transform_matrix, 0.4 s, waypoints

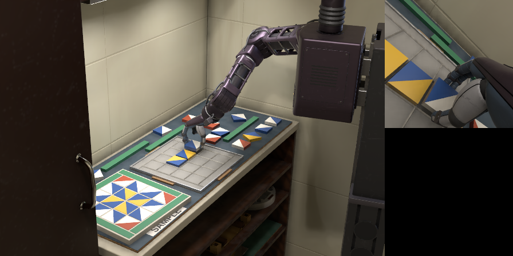R 464 -156 42, 2 0 -100, 97 -25 2, 43, tips 12 11 105, 20 67 106, 6 67 105, -8 35 47, -18 35 43. Base. Camera -79 1511 933, 28 -86 -43, -95 -32 1
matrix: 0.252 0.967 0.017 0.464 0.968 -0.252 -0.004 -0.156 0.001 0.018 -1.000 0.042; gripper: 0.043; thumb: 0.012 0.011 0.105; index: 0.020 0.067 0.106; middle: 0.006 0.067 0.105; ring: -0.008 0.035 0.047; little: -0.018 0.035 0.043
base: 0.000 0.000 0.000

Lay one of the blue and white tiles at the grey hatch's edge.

matrix: 0.260 0.965 0.024 0.463 0.966 -0.260 0.001 -0.157 0.008 0.023 -1.000 0.034; gripper: 0.028; thumb: 0.014 0.032 0.101; index: 0.019 0.055 0.104; middle: 0.005 0.056 0.103; ring: -0.008 0.035 0.048
